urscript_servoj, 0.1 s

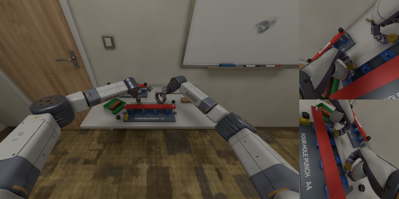R joints 69 20 -58 62 67 -65 -11, 714 -77 53, 0 -1 -100, 72 69 0, 19, tips 13 30 123, 24 64 124, 6 64 124, -10 40 61, -21 39 55. L joints 84 22 -90 72 55 -63 56, 714 84 52, -1 1 -100, -100 3 1, 18, tips 17 -31 124, 23 -65 125, 5 -62 124, -9 -40 60, -21 -40 55. Torso joints 561. Base. Head 0 38. Camera 136 0 529, 79 0 -62, 0 -100 0
servoj([1.2034, 0.3422, -1.0157, 1.0870, 1.1686, -1.1269, -0.1865]) # right
rq_move(205) # right
set_thumb([0.013, 0.030, 0.123]) # right
set_index([0.024, 0.064, 0.124]) # right
set_middle([0.006, 0.064, 0.124]) # right
set_ring([-0.010, 0.040, 0.061]) # right
set_little([-0.021, 0.039, 0.055]) # right
servoj([1.4675, 0.3812, -1.5739, 1.2537, 0.9656, -1.1082, 0.9813]) # left
rq_move(207) # left
set_thumb([0.017, -0.031, 0.124]) # left
set_index([0.023, -0.065, 0.125]) # left
set_middle([0.005, -0.062, 0.124]) # left
set_ring([-0.009, -0.040, 0.060]) # left
set_little([-0.021, -0.040, 0.055]) # left
set_torso([0.561])
set_base([0.000, 0.000, 0.0000])
set_head([0.0028, 0.6664])

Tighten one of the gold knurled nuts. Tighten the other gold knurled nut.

servoj([1.1591, 0.3317, -0.9640, 1.1680, 0.9560, -1.1659, 0.0996]) # right
rq_move(240) # right
set_thumb([0.014, 0.032, 0.123]) # right
set_index([0.024, 0.063, 0.124]) # right
set_middle([0.006, 0.063, 0.124]) # right
set_ring([-0.010, 0.040, 0.063]) # right
set_little([-0.021, 0.039, 0.057]) # right
servoj([1.4582, 0.4207, -1.5565, 1.2549, 1.0633, -0.9918, 0.7347]) # left
rq_move(244) # left
set_thumb([0.016, -0.034, 0.123]) # left
set_index([0.023, -0.063, 0.125]) # left
set_middle([0.005, -0.061, 0.124]) # left
set_ring([-0.009, -0.040, 0.062]) # left
set_torso([0.560])
set_base([0.000, 0.000, -0.0001])
